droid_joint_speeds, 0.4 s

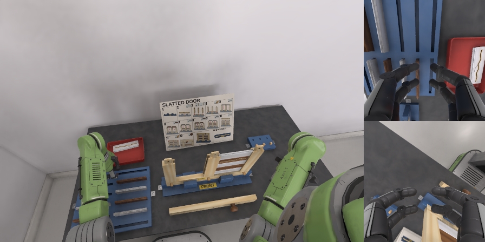R joints 46 -30 59 79 123 134 -43, 300 -462 918, -5 -11 -99, -58 82 -6, 25, tips 18 -20 131, 18 20 131, -18 20 130, -18 -20 131. L joints 10 -11 45 62 140 118 -50, 473 268 840, 0 0 -100, 100 -1 0, 20, tips 18 18 147, 18 -18 147, -18 -18 147, -18 18 147. Torso joints 795. Base. Head -9 52. Camera 107 -12 1636, 61 -9 -78, -15 -99 0

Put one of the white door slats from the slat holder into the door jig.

[0.06, -0.01, 0.00, 0.01, 0.03, -0.01, -0.04, 0.81, 0.000, 0.000, 0.000, 0.000, 0.000, 0.000, 0.000, 0.000, 0.000, 0.000, 0.000, 0.000, -0.02, -0.07, 0.04, 0.07, -0.02, 0.03, 0.00, 0.84, 0.000, 0.000, 0.000, 0.000, 0.000, 0.000, 0.000, 0.000, 0.000, 0.000, 0.000, 0.000, 0.000, -0.081, -0.072, 0.005, 0.00, 0.00]
